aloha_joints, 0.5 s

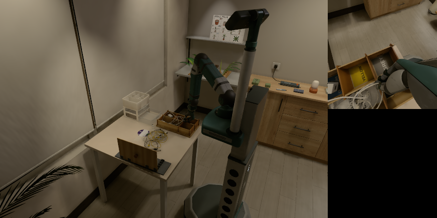R joints 26 55 123 -12 124, 463 -178 94, 70 21 -69, -54 -47 -70, 0, tips 15 44 124, 24 49 125, 6 48 126. Torso joints 757. Base. Camera -329 1239 1151, 50 -70 -51, -82 -58 0
[0.460, 0.953, 2.147, -0.217, 2.169, 0.00, 0.015, 0.044, 0.124, 0.024, 0.049, 0.125, 0.006, 0.048, 0.126, 0.757, 0.000, 0.000, 0.000]

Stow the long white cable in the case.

[0.460, 0.915, 2.167, -0.199, 2.169, 0.00, 0.017, 0.059, 0.118, 0.021, 0.041, 0.122, 0.005, 0.039, 0.121, 0.757, 0.000, 0.000, 0.000]
